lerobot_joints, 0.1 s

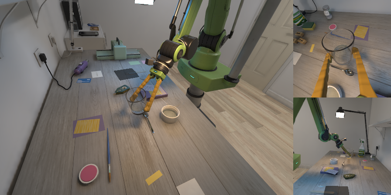R joints -28 24 159 -1 47 1, 613 303 124, 60 31 -74, 46 -89 0, 73. Torso joints 218. Camera 751 698 490, -31 -72 -62, -94 33 8
{"j1.pos": -28.4, "j2.pos": 24.5, "j3.pos": 159.2, "j4.pos": -1.2, "j5.pos": 46.7, "j6.pos": 1.1, "grip.pos": 76, "t1.pos": 217.7}

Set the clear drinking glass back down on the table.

{"j1.pos": -27.1, "j2.pos": 28.4, "j3.pos": 157.4, "j4.pos": -1.8, "j5.pos": 44.2, "j6.pos": 1.4, "grip.pos": 66, "t1.pos": 217.7}
